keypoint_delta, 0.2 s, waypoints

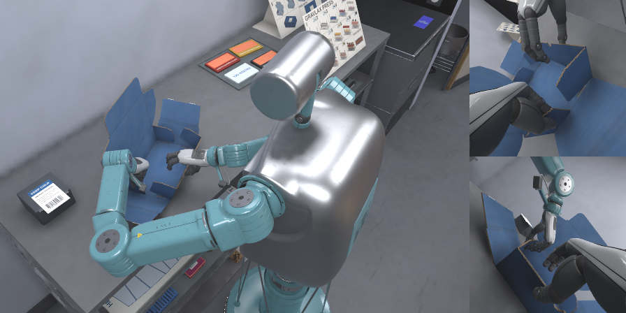R -167 963 837, -50 84 23, -85 -52 6, 43, tips 14 15 124, 21 73 125, 4 73 125. L -303 991 798, -26 97 -1, -36 -11 -93, 0, tips 12 -39 125, 21 -51 126, 5 -51 124. Base. Camera 1040, 1 73 68, 100 -2 0

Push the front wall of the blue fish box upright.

R500500501497499498504504499t501502500i500497500m500498500 L501504500501500499501500498t506469486i498521490m500507496 B500500500
